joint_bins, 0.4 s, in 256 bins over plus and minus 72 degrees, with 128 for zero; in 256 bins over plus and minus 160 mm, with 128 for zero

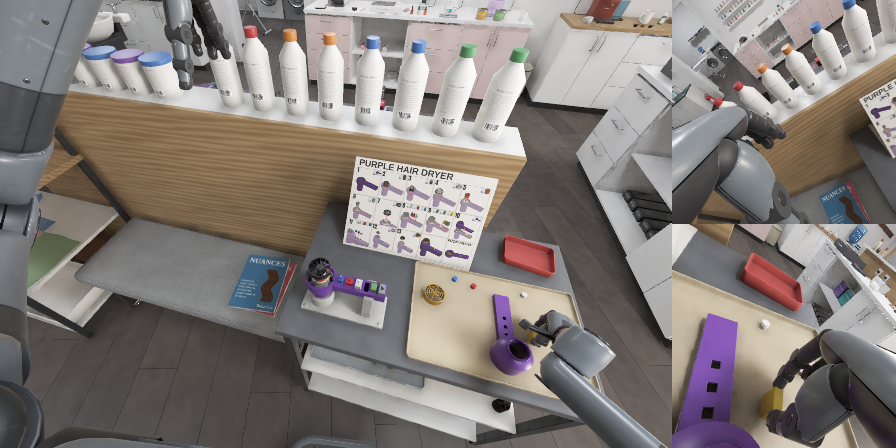R joints -12 53 -26 88 0 -40 83, 450 -493 878, 4 -1 -100, 79 -61 4, 11, tips 16 27 123, 25 64 125, 6 44 67, -13 41 59. L joints 59 59 -12 113 64 -112 44, 562 250 1471, 0 0 -100, -100 0 0, 96, tips 17 13 122, 29 -106 123, 6 -107 125, -18 -107 121. Torso joints 872. Base. Camera 128 8 1625, 66 7 -75, 10 -99 0

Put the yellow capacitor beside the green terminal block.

125 132 130 136 132 124 127 0 128 128 128 128 128 128 128 128 126 128 129 127 128 128 128 128 128 128 128 255 128 128 128 128 128 128 128 128 128 128 128 128 128 128 128 128
